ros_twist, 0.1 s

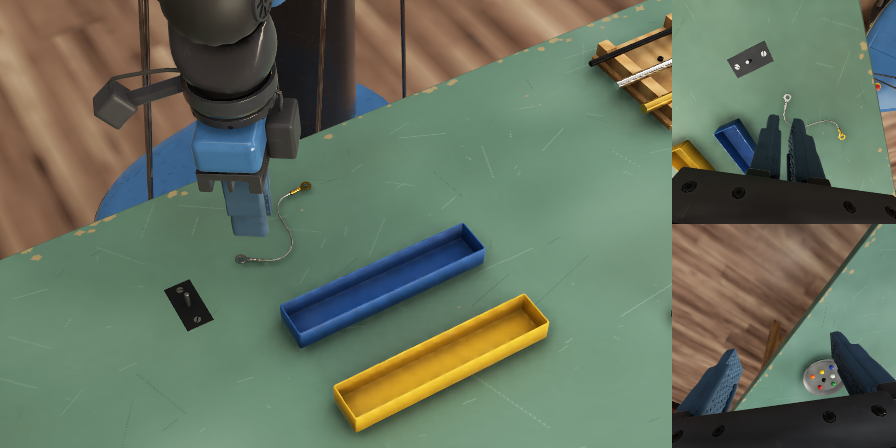R 646 -135 158, 0 0 -100, 0 100 0, 94. L 550 183 66, -1 3 -100, -98 -17 0, 13. Camera 1109 429 733, -63 -20 -75, -27 96 -2

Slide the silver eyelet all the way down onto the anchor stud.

right_twist: {linear: {x: 0.000, y: 0.000, z: 0.000}, angular: {x: 0.00, y: 0.00, z: 0.00}}
right_gripper: {position: 0.094}
left_twist: {linear: {x: 0.000, y: 0.002, z: -0.006}, angular: {x: 0.01, y: 0.00, z: 0.04}}
left_gripper: {position: 0.013}
